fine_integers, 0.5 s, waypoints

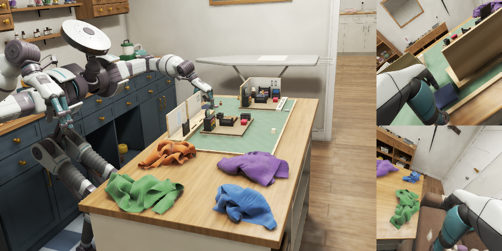R 523 -605 300, 1 1 -100, 93 -36 1, 119, tips 21 -14 152, 30 130 154, 6 130 155. L 562 469 31, 2 -1 -100, -100 1 -2, 46, tips 21 -12 153, 22 -103 154, 9 -54 93. Base. Camera 1431 -1428 670, -43 83 -34, 90 44 -7
52293,-60508,30005,25884,17792,182,11900,2134,-1357,15192,2992,12958,15361,577,13026,15452,56241,46891,3080,-22075,22212,-350,4634,2119,-1208,15345,2151,-10329,15449,859,-5435,9280,0,0,0

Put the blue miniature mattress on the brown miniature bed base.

52331,-60495,29987,25885,17792,178,11900,2125,-1353,15192,2996,12954,15362,572,13023,15453,56231,46895,2796,-22097,22238,-302,2749,2103,-1814,15346,2116,-9707,15436,861,-5436,9291,2,-15,-1
